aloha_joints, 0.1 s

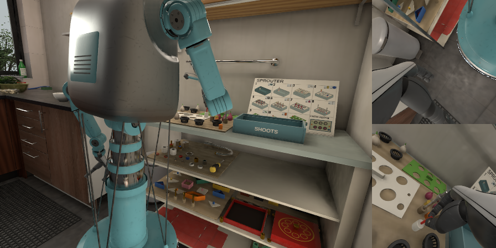R joints 32 14 -42 120 -1 -102 46, 460 -90 872, 0 0 -100, 100 -5 0, 0, tips 15 38 124, 16 55 125, 6 44 67. L joints -17 27 -37 59 -10 -26 49, 28 340 444, -54 17 -83, -84 -1 54, 96, tips 15 12 123, 21 -106 124, 4 -106 125. Torso joints 292. Base. Camera -438 -659 1007, 76 61 -23, 63 -78 4
[-0.295, 0.479, -0.654, 1.025, -0.177, -0.446, 0.860, 1.00, 0.015, 0.012, 0.123, 0.021, -0.106, 0.124, 0.004, -0.106, 0.125, 0.551, 0.238, -0.736, 2.088, -0.011, -1.778, 0.804, 0.00, 0.015, 0.038, 0.124, 0.016, 0.055, 0.125, 0.006, 0.044, 0.067, 0.292, 0.000, 0.000, 0.000]

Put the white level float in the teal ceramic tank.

[-0.295, 0.479, -0.654, 1.025, -0.178, -0.446, 0.860, 1.00, 0.015, 0.012, 0.123, 0.021, -0.106, 0.124, 0.004, -0.106, 0.125, 0.629, 0.230, -0.673, 2.143, 0.072, -1.882, 0.736, 0.00, 0.016, 0.043, 0.122, 0.017, 0.050, 0.124, 0.006, 0.044, 0.067, 0.292, 0.000, 0.000, 0.000]
